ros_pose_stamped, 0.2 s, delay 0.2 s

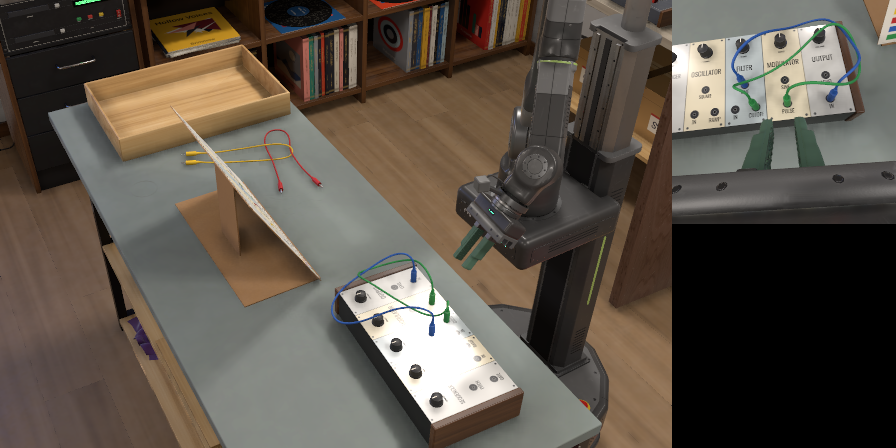R 414 216 1028, 62 -5 -78, -10 -99 -1, 22. Base. Camera 1241 1156 2118, -39 -67 -63, -87 50 0
pose: {position: {x: 0.4140, y: 0.2164, z: 1.0280}, orientation: {x: 0.942, y: -0.050, z: 0.332, w: 0.011}}
gripper: {position: 0.0215}
base: {forward: 0.0000, left: 0.0000, turn_left: 0.000}

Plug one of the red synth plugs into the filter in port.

pose: {position: {x: 0.3936, y: 0.0991, z: 1.0411}, orientation: {x: 0.934, y: -0.179, z: 0.291, w: 0.107}}
base: {forward: 0.0001, left: 0.0002, turn_left: 0.000}
